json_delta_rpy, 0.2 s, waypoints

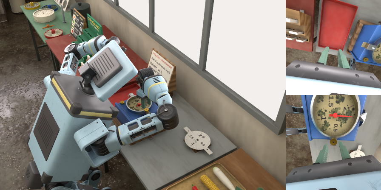R 444 -39 240, -1 1 -100, 96 28 -1, 36. L 426 321 265, 1 0 -100, -1 -100 0, 30. Base. Camera -245 -1228 1397, 38 68 -62, 86 -50 -2

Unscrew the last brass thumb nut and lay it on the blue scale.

{"right": {"position": {"x": 0.2, "y": 0.0, "z": -22.4}, "rotation": {"roll": 0.1, "pitch": 0.0, "yaw": 0.0}}, "left": {"position": {"x": 0.4, "y": 0.0, "z": -0.2}}}
